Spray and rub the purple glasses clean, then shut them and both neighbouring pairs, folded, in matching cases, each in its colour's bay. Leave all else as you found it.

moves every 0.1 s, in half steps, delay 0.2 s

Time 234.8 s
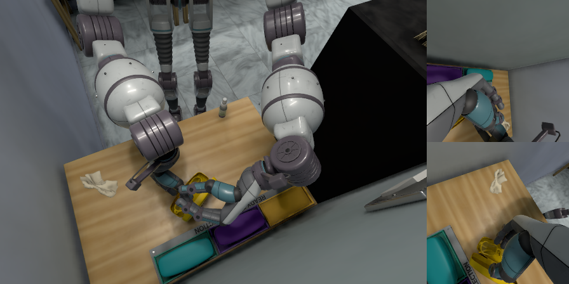C564 R490663289552576460440566545057t521519653i534597654m509597655e427624395 L496631280404517521503429571005t522455653i534430654m509430654e564614402

R506496472
R506498472496500501500
R506496469494500502500
R506498472
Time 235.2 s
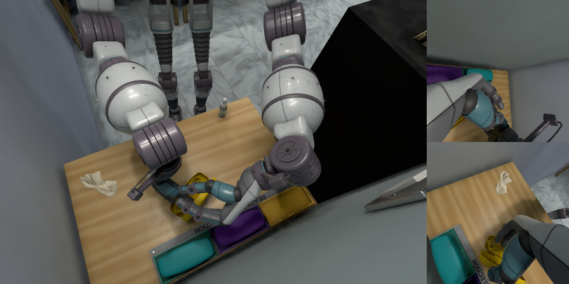C564 R491663283551575459438565544061t521517653i534599654m509599655e430621392 L496631280404517521503429571005t522455653i534430654m509430654e564614402

R506496472497500503500t500499500 Lm500498501
R507494474497500503500
R506494482t500498500
Rt500497500
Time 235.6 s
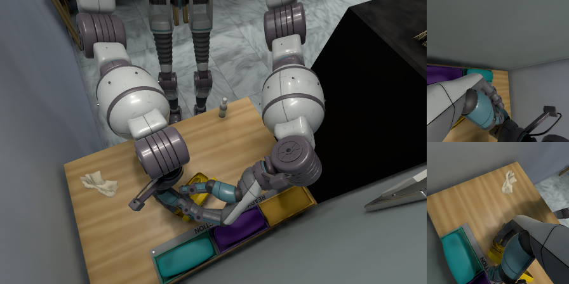C564 R492663277550575456438566541060t521518653i534599654m509599655e432618388 L497631280404517521503429571004t521455653i534430654m509431654e564614402

Lm500497502
R504498502500500503500 Lm499496502
Rt499497500 L496500498500500503500
R507498499 L498496488499494506500m500496502
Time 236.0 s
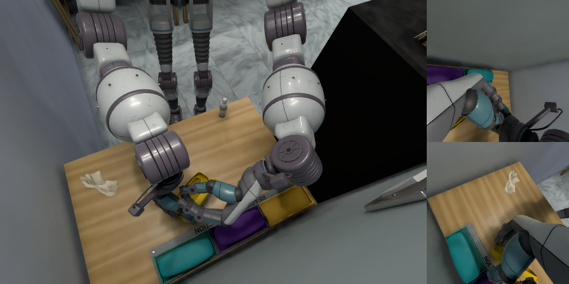C564 R492662276550574456438566541061t522518653i534599654m509599655e432618388 L497631280404517521502429571004t521455653i534430654m509431654e564614402

R509500498t499497500 L501490476498488507500m500495502
R510506500 L502484468498484510500m501495502
R510512500t498498500 L501480463496480511500m501496501
R507516499t499500500 L504480463496480511500m501500499
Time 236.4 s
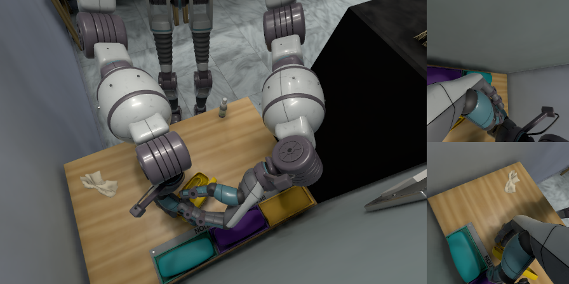C564 R493663275550575456437566541063t522515653i534599654m509599655e433617387 L497628274401512512500431572006t521455653i534430654m509427656e563614402

R507516499t500502500 L507480464496480511500m500502499
R507514502e500498500 L506480467496482508500m500503499
R507514505e498500501 L503484472498484507500
R505510506 L503488482498490504500
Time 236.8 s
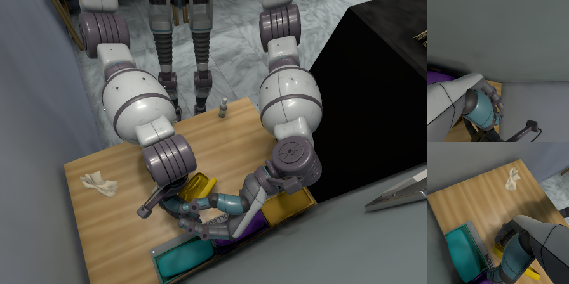C564 R495666275549575456437566541062t521516653i534599654m509598654e435617387 L498624266400506498495432573005t521455653i534430654m509429655e560616402

R508512509
R509512511m499504501
R510514512m499506501
R510514512m499508501
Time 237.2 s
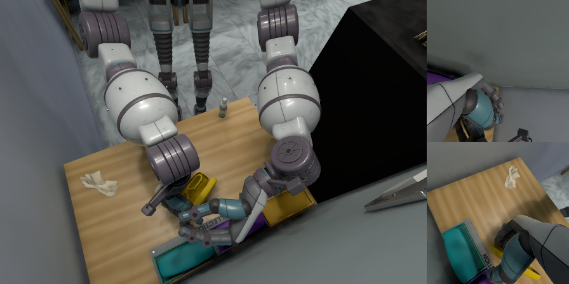C564 R496667277549575456437566541059t521517653i534599654m509594654e435617388 L498623265400504495493433574005t521455653i534430654m509429655e559616402

R509508511m500503500
R503494507m500499500
R499488508
R495478509
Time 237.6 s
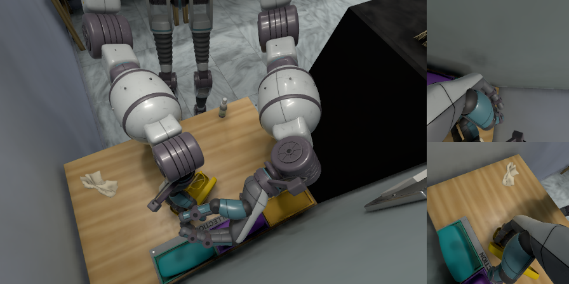C564 R498669279549575456437566541062t521517653i534599654m509601655e435619390 L499623265400504495493433574005t521455653i534430654m509429655e559616402

R493474513
R490474523
R488478533
R491484540
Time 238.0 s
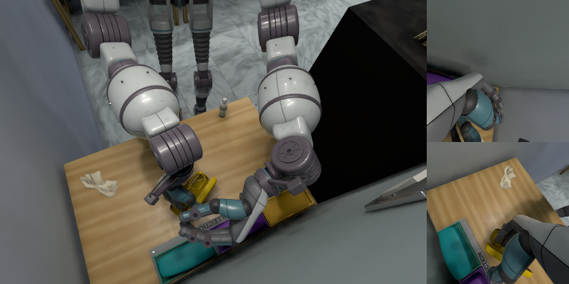C564 R496663283549575456437566541062t521517653i534599654m509599655e433621392 L499623265400504495493433574005t521455653i534430654m509429655e559616402

R497490541e482520522
R499496537e484518521
R498500530e488514517
R499500518
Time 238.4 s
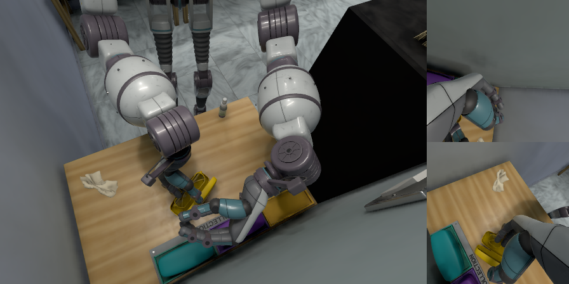C564 R495661292549575455437566541062t521517653i534599654m509599655e429625397 L499623265400505495493433574005t521455653i534430654m509429655e559616402

hold
hold
hold
hold
hold
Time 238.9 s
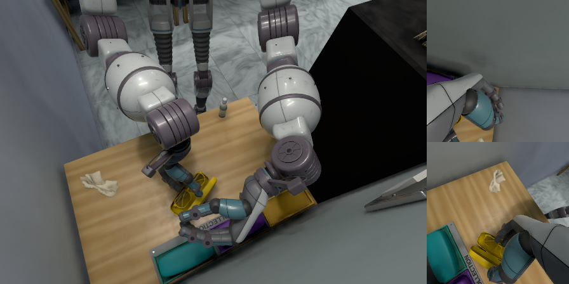C564 R495661293549575456437566541062t521517653i534599654m509599655e428626398 L499623265400505495493433574005t521455653i534430654m509429655e559616402

L497500500
hold
hold
hold
R512502518500494497500
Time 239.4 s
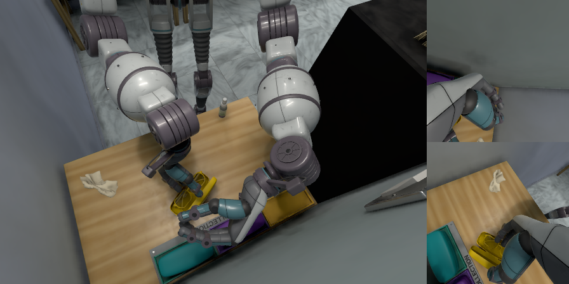C564 R495661293549575456437566541062t521517653i534599654m509599655e428626398 L498623265400505495493433574005t521455653i534430654m509429655e559616402

R524502540501486494500
R531504555501482492500
R534502558501480489500
R534502558501478489500e485520530
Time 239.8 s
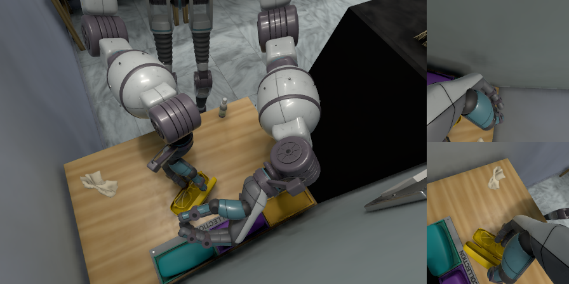C564 R499662300555573460436568536062t521517653i534599654m509599655e428629403 L498623265400504495493433574005t521455653i534430654m509429655e559616402

R534504558502478490500e484518528 L500500500
R531510552501482492500
R528520544502486493500
R521526529502490496500
